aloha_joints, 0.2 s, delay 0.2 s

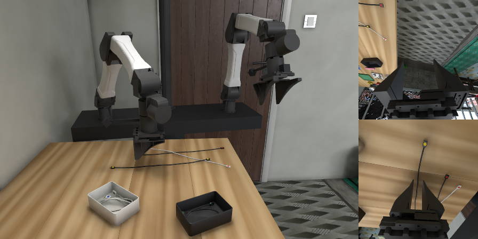R joints 26 37 84 59 90 -62, 433 -161 850, -1 -1 -100, -100 3 1, 22. L joints -5 4 95 59 89 10, 399 320 1002, 37 2 -93, -24 97 -7, 75. Camera 1192 -143 1249, -93 16 -34, 17 99 0
[-0.089, 0.066, 1.661, 1.034, 1.557, 0.167, 1.00, 0.453, 0.650, 1.469, 1.035, 1.572, -1.085, 0.29]

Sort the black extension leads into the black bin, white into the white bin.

[-0.089, 0.066, 1.661, 1.034, 1.557, 0.167, 1.00, 0.454, 0.650, 1.493, 1.008, 1.572, -1.090, 0.29]
